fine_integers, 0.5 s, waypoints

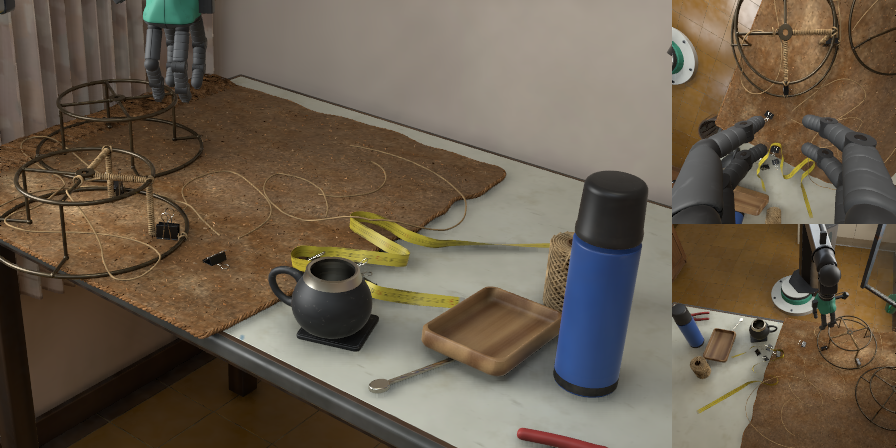R 483 917 249, 0 0 -100, 25 97 0, 41, tips 18 -29 147, 18 28 146, -18 28 146, -18 -28 146. Camera 537 -470 735, 11 89 -45, 99 -11 3
48286,91715,24937,3880,31149,20,4113,1842,-2868,14677,1842,2845,14642,-1842,2845,14642,-1842,-2847,14640

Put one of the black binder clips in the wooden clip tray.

47652,92616,13326,3920,31139,8,4121,1842,-2892,14682,1842,2880,14649,-1842,2880,14649,-1842,-2882,14647
